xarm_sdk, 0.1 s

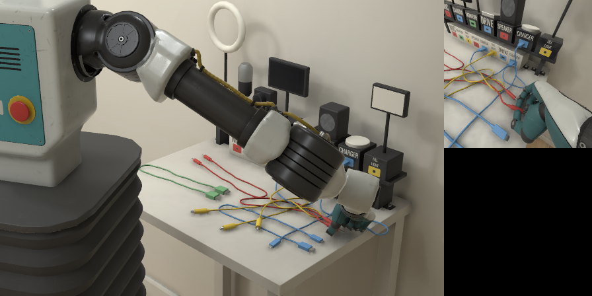R 351 -505 6, 14 38 -91, 94 -34 0, 0, tips 18 35 106, 20 54 107, 7 44 68, -10 40 60, -21 40 55. Base. Camera -1021 -607 809, 88 23 -41, 26 -97 1
arm.set_servo_cartesian([351.0, -505.2, 6.3, 179.8, -23.8, 70.5])
arm.set_gripper_position(0)
arm.move_thumb(17.9, 35.5, 105.6)
arm.move_index(20.2, 54.1, 107.4)
arm.move_middle(6.5, 44.1, 68.2)
arm.move_ring(-9.6, 40.0, 60.3)
arm.move_little(-21.1, 39.9, 54.5)
base.move(0.0, 0.0, 0.0)

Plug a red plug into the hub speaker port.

arm.set_servo_cartesian([350.9, -503.8, 16.5, 180.2, -23.7, 75.3])
arm.move_thumb(18.9, 40.5, 103.6)
arm.move_index(20.2, 49.0, 104.4)
arm.move_middle(6.5, 44.1, 66.1)
arm.move_ring(-9.6, 41.0, 57.3)
arm.move_little(-21.1, 40.9, 52.5)
